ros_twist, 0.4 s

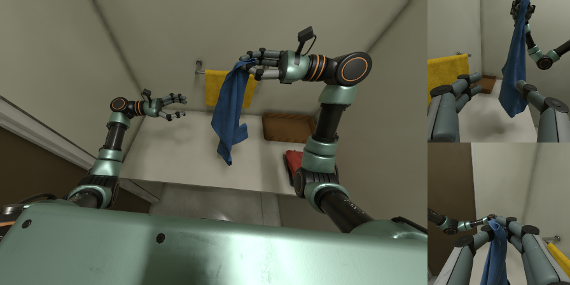R 509 -44 585, 12 99 -5, 99 -12 10, 0, tips 0 -6 146, 12 3 147, -12 6 148. L 550 174 380, 14 -99 0, -99 -14 0, 60, tips 0 39 145, 12 -38 147, -12 -38 147. Base. Head 5 57. Camera 124 7 790, 54 5 -84, 9 -100 0

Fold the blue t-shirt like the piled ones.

right_twist: {linear: {x: 0.000, y: 0.000, z: 0.000}, angular: {x: 0.00, y: 0.00, z: 0.00}}
right_gripper: {position: 0.000}
right_thumb: {thumb_x: 0.000, thumb_y: 0.000, thumb_z: 0.000}
right_index: {index_x: 0.000, index_y: 0.000, index_z: 0.000}
right_middle: {middle_x: 0.000, middle_y: 0.000, middle_z: 0.000}
left_twist: {linear: {x: 0.000, y: 0.000, z: 0.000}, angular: {x: 0.00, y: 0.00, z: 0.00}}
left_gripper: {position: 0.060}
left_thumb: {thumb_x: 0.000, thumb_y: 0.000, thumb_z: 0.000}
left_index: {index_x: 0.000, index_y: 0.000, index_z: 0.000}
left_middle: {middle_x: 0.000, middle_y: 0.000, middle_z: 0.000}
cmd_vel: {linear: {x: 0.000, y: 0.000}, angular: {z: 0.000}}
head: {pan: 0.00, tilt: 0.00}
